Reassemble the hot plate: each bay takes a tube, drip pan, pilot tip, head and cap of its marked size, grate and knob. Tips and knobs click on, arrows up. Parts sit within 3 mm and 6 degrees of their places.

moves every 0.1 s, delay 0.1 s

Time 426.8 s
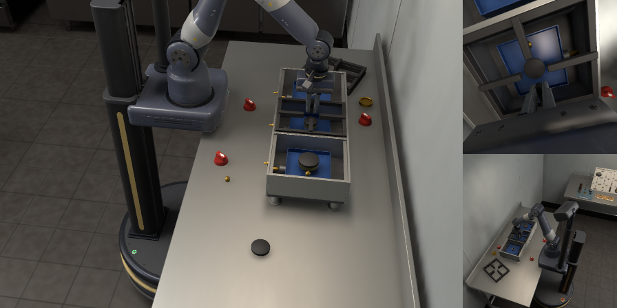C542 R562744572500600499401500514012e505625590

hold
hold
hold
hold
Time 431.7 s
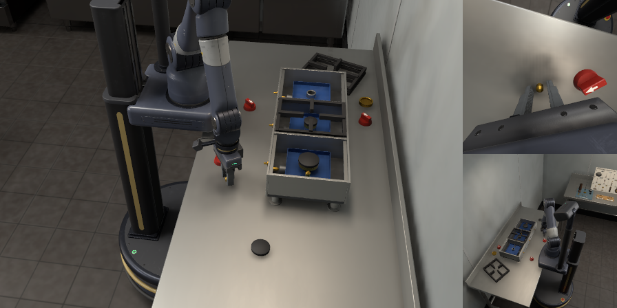C542 R495773525500600500462500593028e485634549

hold
hold
hold
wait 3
R503481503500499500500
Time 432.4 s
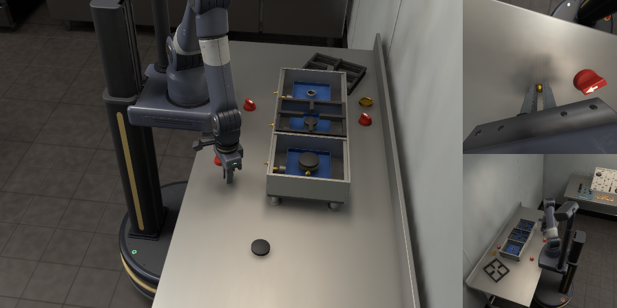C542 R495773525500600500462500593013e485634549

R507463508500497500500
R514458516500494500500
R522459523500491500500
R526461527500489500500
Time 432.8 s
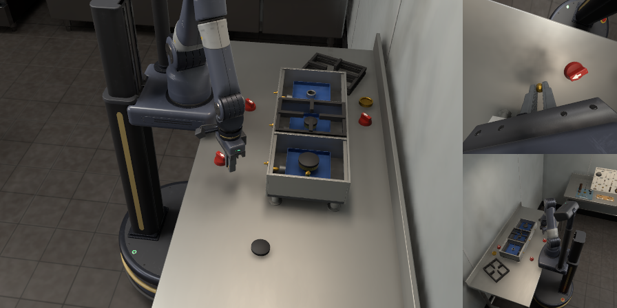C542 R499759529500600499456500590013e483623567

R526463528501488500500
R528465529501488500500
R530470531501487500500
R533475534501486499500
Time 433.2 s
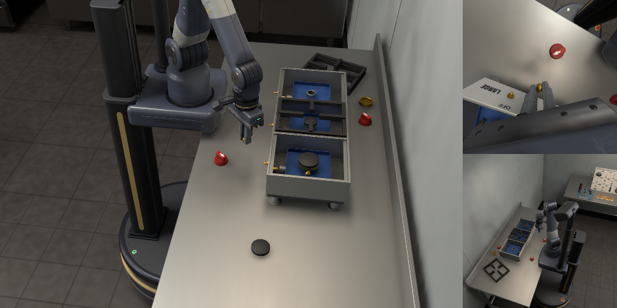C542 R512743542499600499441500580013e479617585

R535480535500485499500
R536487536500485499500
R537493537501485500500
R538497538501484500500
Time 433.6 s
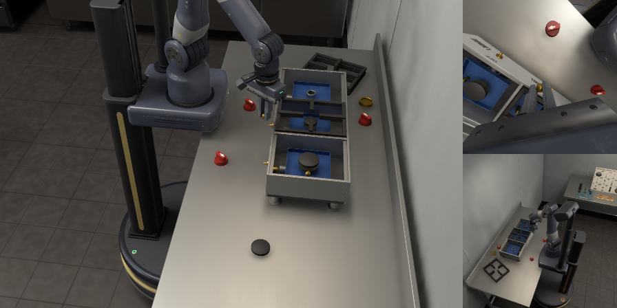C542 R527735557500600499424501565013e479616592

R538499538501484499500
R538500538501484499500
R537501538501484499500
R538502538501484500500
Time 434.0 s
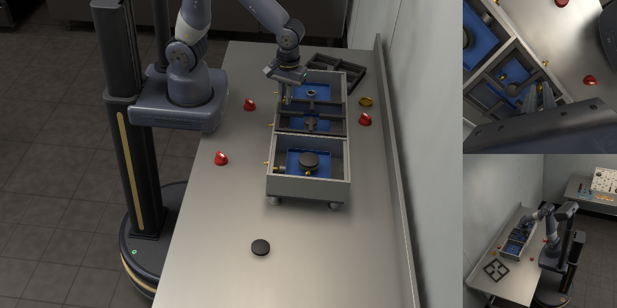C542 R544734574500600499411500545013e487617595

R538504538501484500500
R537511537501484499500
R533518533501486499500
R524526524501490499500
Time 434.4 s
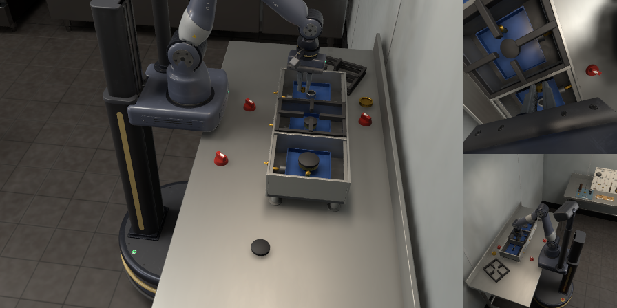C542 R558736589500600499403500524013e497620598

R515531514500494499500
R506520505500497500500
R501507501
hold
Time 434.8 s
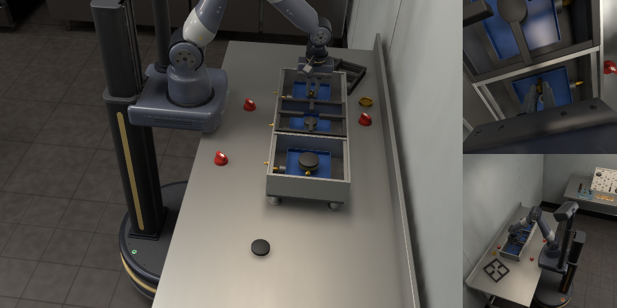C542 R566747596500600500401500514013e508626600

hold
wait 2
R499499499
R499499498
hold
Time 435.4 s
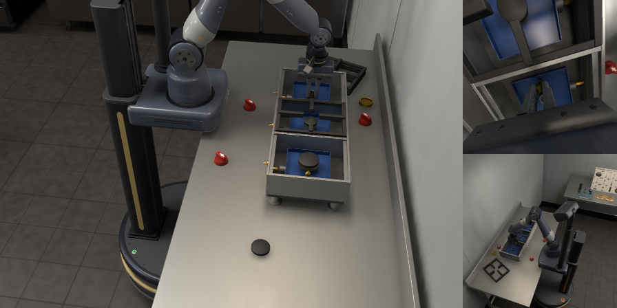C542 R565747596500600500401500514013e509626600

hold
hold
R499505501
R499511501
R499513500
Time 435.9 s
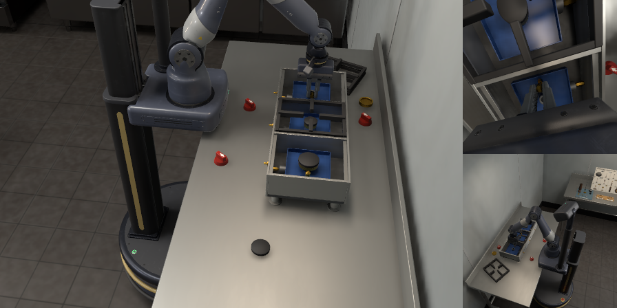C542 R565748596500600500401500514013e509626600

R499512500
R499513499
R499516499
R499512499
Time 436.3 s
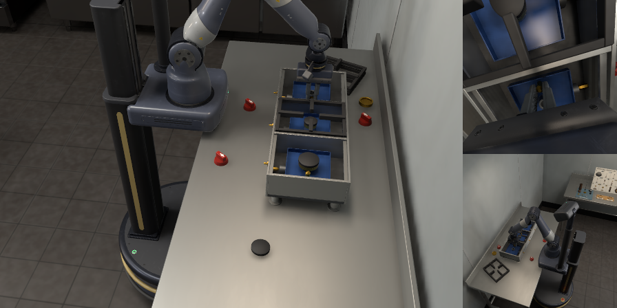C542 R565752596500600500401500514014e512628600

hold
hold
R499503500
R499499500
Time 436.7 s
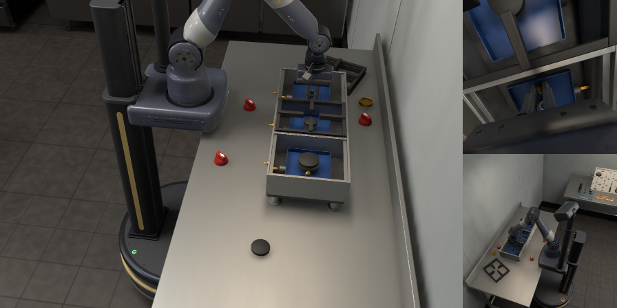C542 R565753596500600500401500514013e513628600

R499498500
hold
hold
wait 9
R499497500500500500510
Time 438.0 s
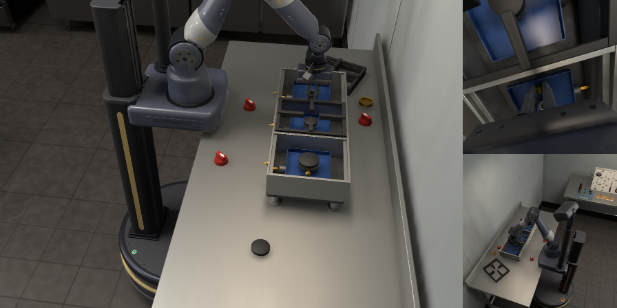C542 R565753596500600500401500514013e513628600

hold
hold
R499500499
hold
hold
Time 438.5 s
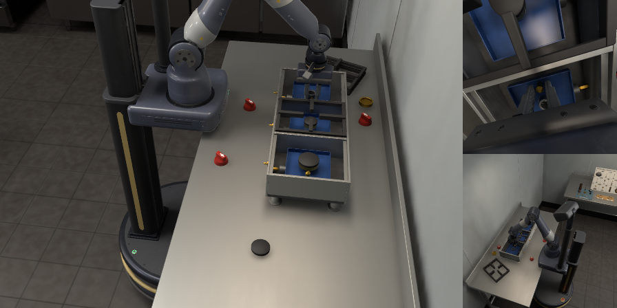C542 R565752596500600500401500514023e512628600

hold
R501482500
R506465502500501500500
R520467508500503500500
R535477515500505500540
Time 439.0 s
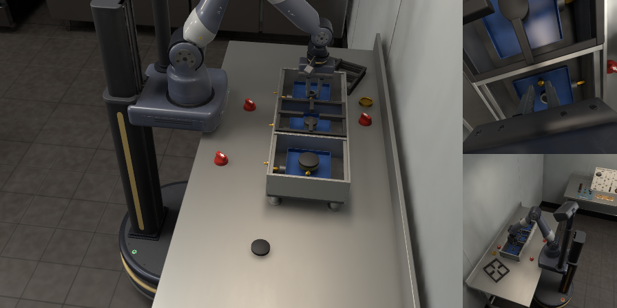C542 R568743597500600500401500515023e508625601

R544488518500506500540
R548492519500507500540
R548495519500507500533
R546497518500507499500
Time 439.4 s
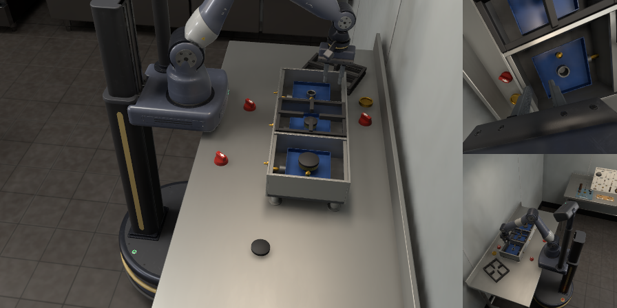C542 R588738605499600499403500525046e519633604

R547501519500507499500
R546505518500507499500
R543515517501506499500
R537526515501505499500
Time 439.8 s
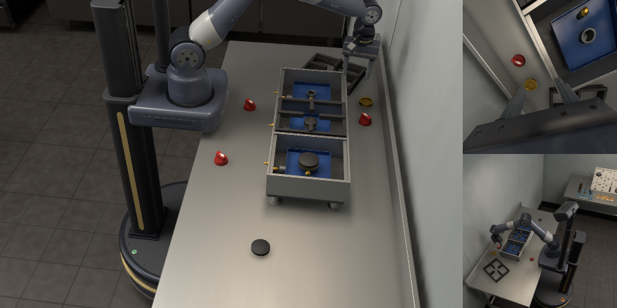C542 R609739613500600499406500535065e534647608

R526537510500504499500
R516544506
R507543502
R502536500
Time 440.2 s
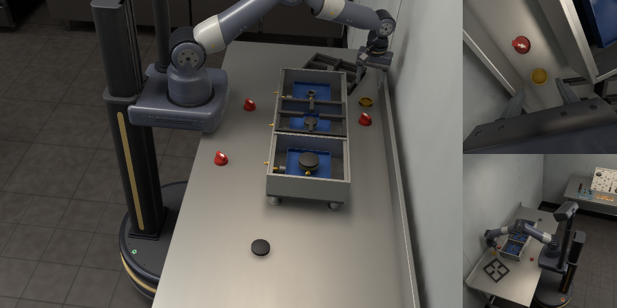C542 R619757617500600499408500539065e544662611

R499519499
R498505499
hold
hold
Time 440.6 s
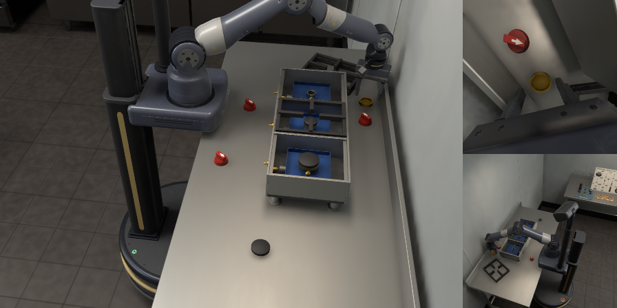C542 R619764617501600499408501539065e545664611

R499507500
R499514500
R499517500
R499515500500501500500
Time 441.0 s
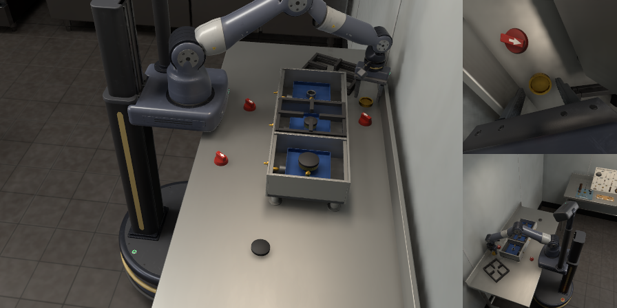C542 R619768617501600499408501539065e546666611

R499509500
hold
hold
R499499499501500500460
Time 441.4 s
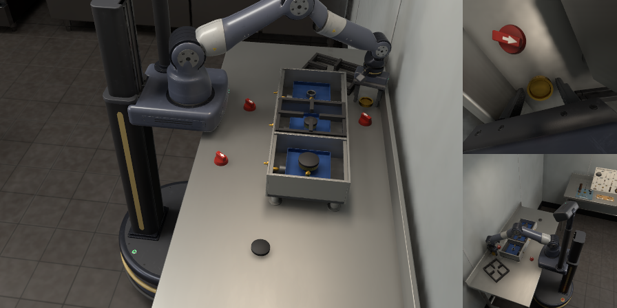C542 R619772618500600499408501540065e547669611

R499499499501500500460
R499500499500500500460
R499499500500500500460
R499499500500500500490
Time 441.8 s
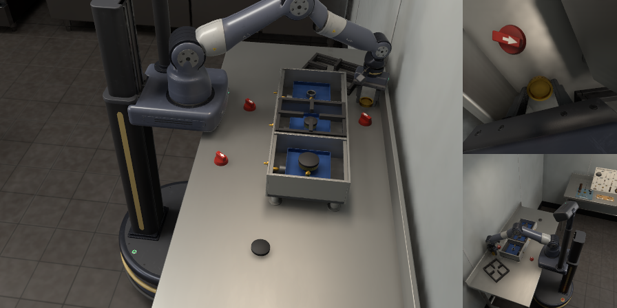C542 R619772618500600500408500540048e547669611

R499499499500500500490
R499499499500500500490
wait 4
R499482499
R498463499
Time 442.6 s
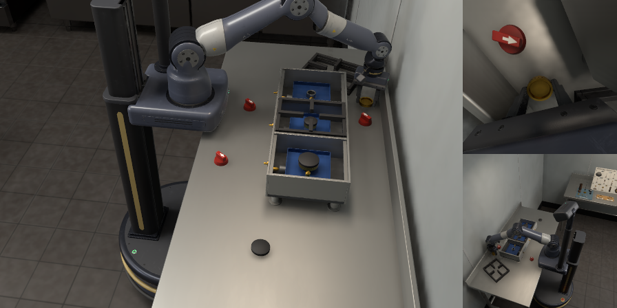C542 R619769617500600500408500540048e546667611

R497452499
R495450499500501500500
R488452497500505500500
R479455495500509500500
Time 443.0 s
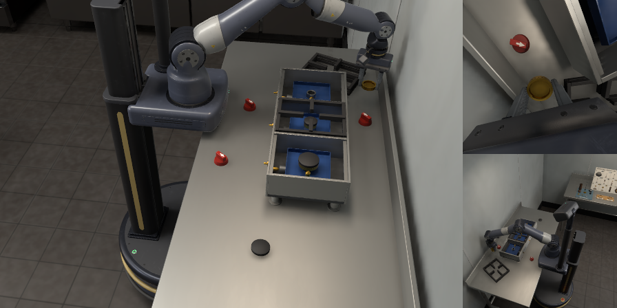C542 R617748617500600499410501543048e539655610

R470467493500513500500
R464478492500516501500
R461488492500516501500
R460495492500517500500
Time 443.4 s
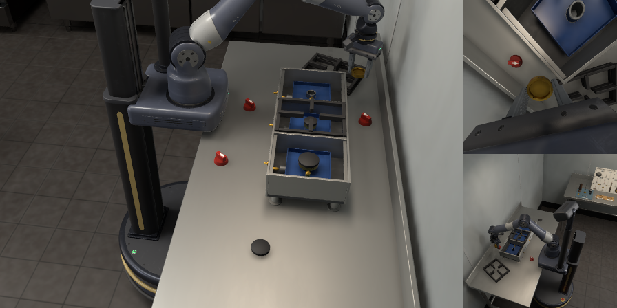C542 R602738614500600499422501562048e527640608

R460499492500517500500
R460500492500517500500
R460501492500517500500
R460502491501517501500
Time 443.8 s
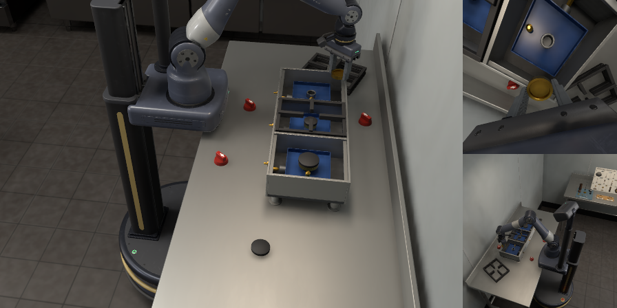C542 R585738611501600499441501581048e515630606

R461504491501517501500
R462508492500516500500
R471516494500512500500
R482522496500508500500
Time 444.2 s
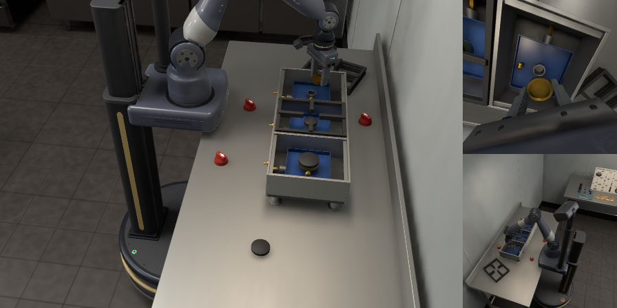C542 R570743608501600500460500592048e508625605

R491516498
R497505499
hold
hold
R499504499500500501500
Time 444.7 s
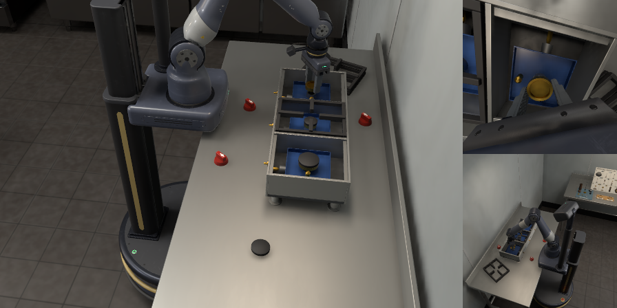C542 R567747607501600500463500593048e509626605

R498510499499500501500
R499511499
R499509500
R499506500
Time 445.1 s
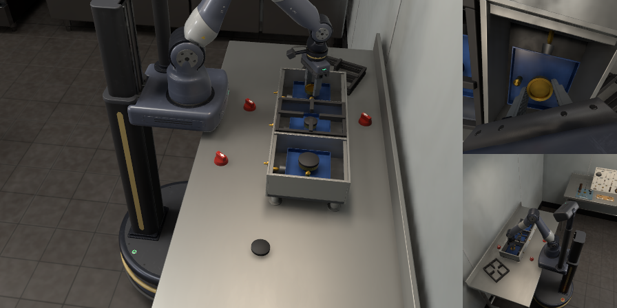C542 R567751607500600499463501593048e513628605

hold
hold
R499501499500500500510
hold
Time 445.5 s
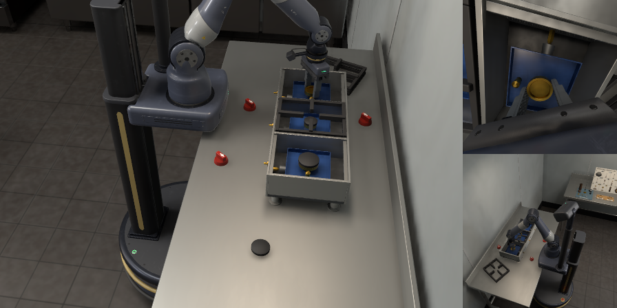C542 R567752607500600499463501593051e513628605

hold
R500499500
hold
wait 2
R501480502
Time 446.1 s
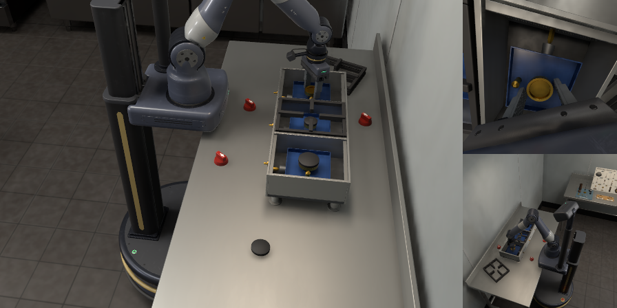C542 R567752607499600499463501593058e513628605

R503463508500498500500
R510468523500493500500
R519481538500489500476
R524489547501487500500
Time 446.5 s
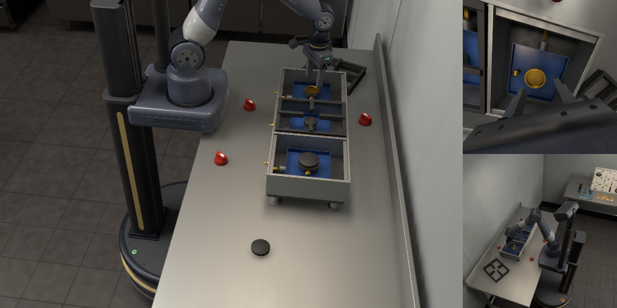C542 R570741612500600499459501591058e508625607

R524493548501486500500
R524496548500486500500
R525498548500486500500
R525502549501486499500
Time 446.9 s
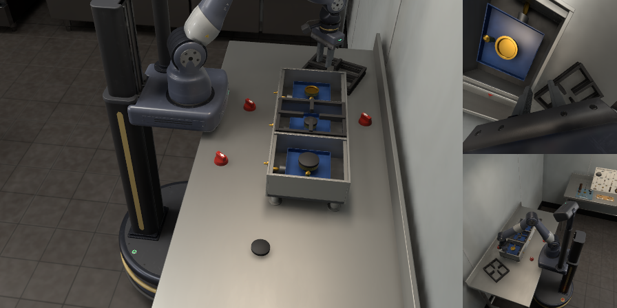C542 R582738636500600498439501579034e516632619

R524507548501486499500
R522513545501487500500
R522520543501487500500
R521527541501488499500
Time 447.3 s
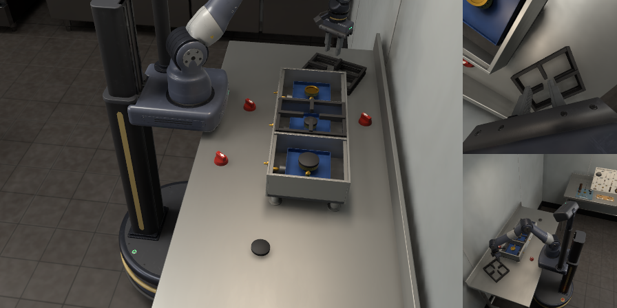C542 R593742657500600499424500565034e526644630

R518532537500489499500
R512534526500492500500
R508532515501496500500
R503518506501498499500
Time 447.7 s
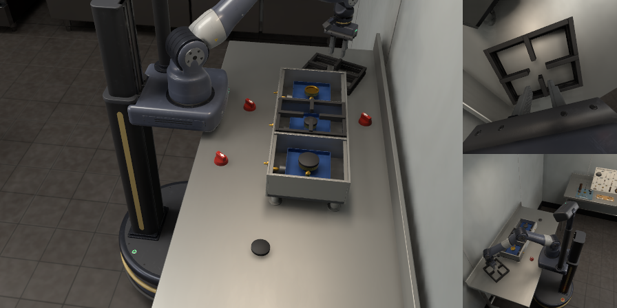C542 R600757671499600499416500554034e534659638

hold
R499499499
hold
hold
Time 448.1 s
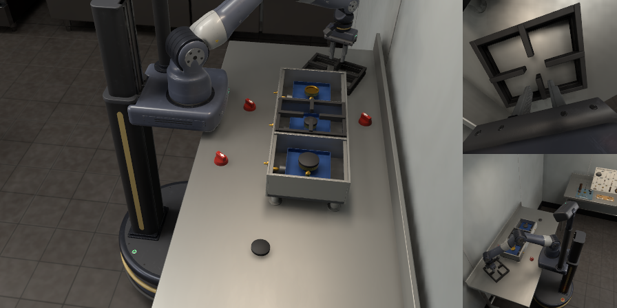C542 R601760672500600499415501552034e534660639

hold
R499507499
R500516499
R500520499
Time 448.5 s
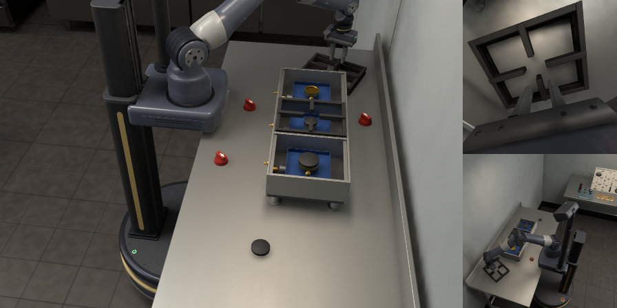C542 R601764672500600499415500552034e535662639

R500517499
R499510499
R499502499
hold
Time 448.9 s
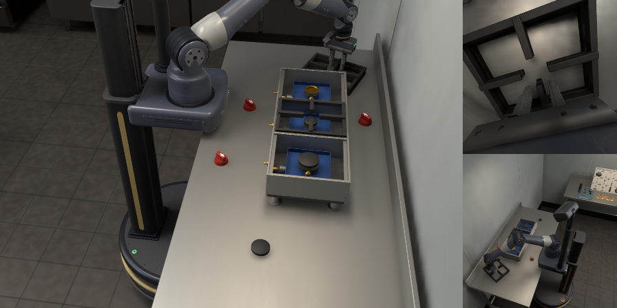C542 R601769672500600499415500552034e537665640

R499499499500501500466
hold
hold
hold
hold
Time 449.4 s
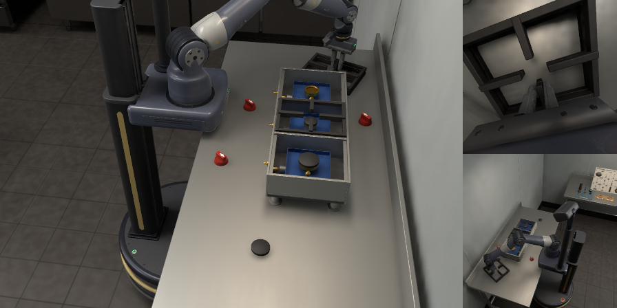C542 R601769672500600499415500553012e537665640

hold
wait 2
R499479499
R499458499
R500442499
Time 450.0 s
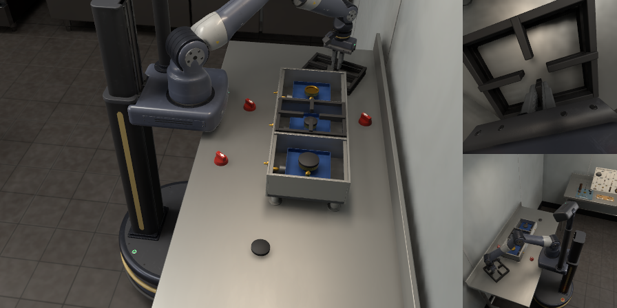C542 R601764672500600500415500553012e535660639

R499438498
R498438495500502500500
R495443488500505500500
R492450476499511500500
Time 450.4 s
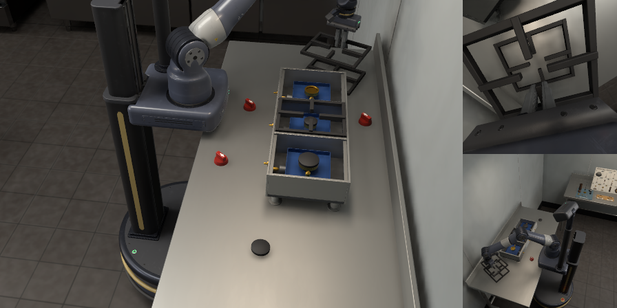C542 R601742671500600500416500554012e530652636

R489460464499516500500
R486474455499520501500
R483485449499524501500
R482493447499525501500
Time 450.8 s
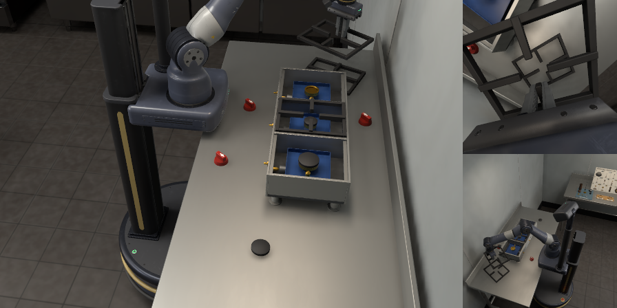C542 R597726657501600500431501573012e522639627

R483495447499524501500
R483496446499525501500
R483496447499524502500
R483496447500524502500
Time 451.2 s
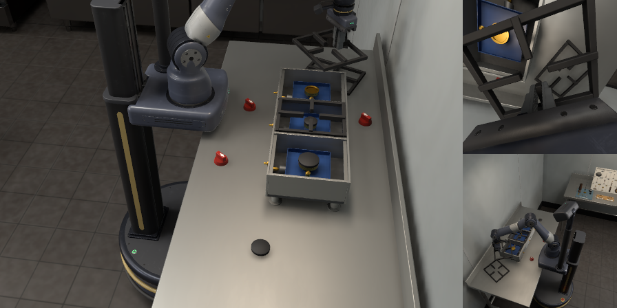C542 R589725631501600500469501595012e513629613

R483496447500525501500
R483496448499524501500
R483496448499524502500
R483496447500525502500
